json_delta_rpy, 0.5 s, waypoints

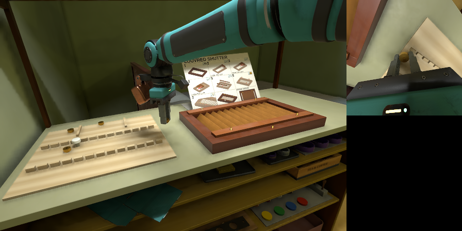R 565 339 94, 0 0 -100, -91 42 0, 24. Base. Camera -43 322 346, 93 -2 -37, -4 -100 -7

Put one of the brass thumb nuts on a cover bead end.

{"arm": {"position": {"x": -51.8, "y": -163.9, "z": 2.1}, "rotation": {"roll": -0.4, "pitch": 0.3, "yaw": 36.5}, "grip": 0.00}}
